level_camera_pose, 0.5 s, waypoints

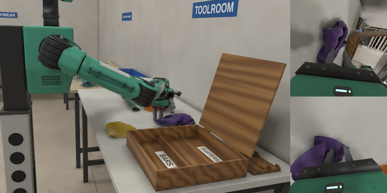R 93 515 1533, 0 100 0, -76 0 65, 31. L 178 457 1556, 22 49 -84, 12 -87 -48, 30. Base. Camera 1378, 1 24 97, 100 -4 0
R523629633500600500424500565031 L545614639522549416512413452030 B500500500

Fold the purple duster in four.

R524630633500600500424500565023 L547620632522549416512413452030
